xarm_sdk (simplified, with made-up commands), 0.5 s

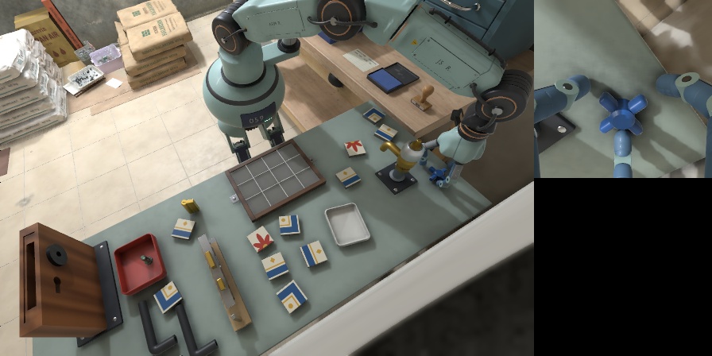R 574 321 18, 0 0 -100, 91 42 -1, 66, tips 0 -40 146, 36 20 146, -35 20 146. Base. Camera 757 -217 642, -51 15 -85, 41 91 -9
arm.set_servo_cartesian([573.8, 320.6, 18.3, -179.7, 0.1, 114.9])
arm.set_gripper_position(393)
arm.move_thumb(0.0, -40.4, 146.2)
arm.move_index(35.9, 20.4, 146.1)
arm.move_middle(-35.4, 20.4, 146.3)
base.move(0.0, 0.0, 0.0)

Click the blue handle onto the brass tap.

arm.set_servo_cartesian([573.8, 320.8, 16.5, -179.7, 0.0, 114.9])
arm.set_gripper_position(263)
arm.move_thumb(0.0, -29.0, 146.2)
arm.move_index(25.6, 14.8, 146.1)
arm.move_middle(-25.1, 14.2, 146.3)
base.move(-0.1, 0.1, 0.0)
